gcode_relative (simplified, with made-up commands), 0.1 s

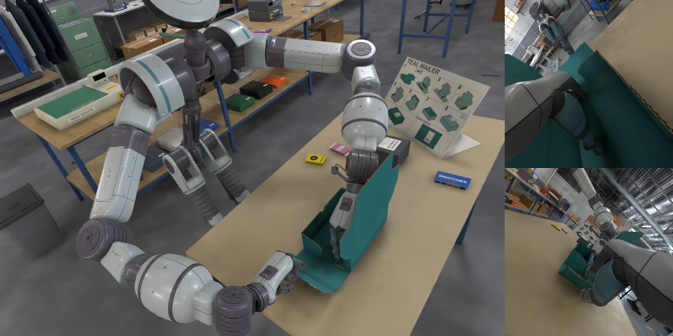R 675 -281 878, 9 50 -86, -8 86 50, 18, tips 21 30 153, 23 83 155, 9 54 93. L 706 -45 818, 18 1 -98, -3 100 0, 79, tips 19 9 153, 21 -127 153, 9 -54 88. Base. Camera 1049 -662 1673, -61 52 -60, 73 67 -17

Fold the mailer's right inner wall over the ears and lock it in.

T1 G91 G1 X0.0 Y4.7 Z-5.8 A0.0 B0.0 C0.0 S9.9
T1 M100 (thumb) 1.0 3.4 -1.0
T1 M100 (index) 1.1 -5.8 -1.0
T1 M100 (middle) 0.3 0.0 -2.4
T2 G91 G1 X0.0 Y0.0 Z0.0 A0.0 B0.0 C0.0 S64.8
T2 M100 (thumb) -0.1 3.1 -1.1
T2 M100 (index) -0.1 -3.0 -1.1
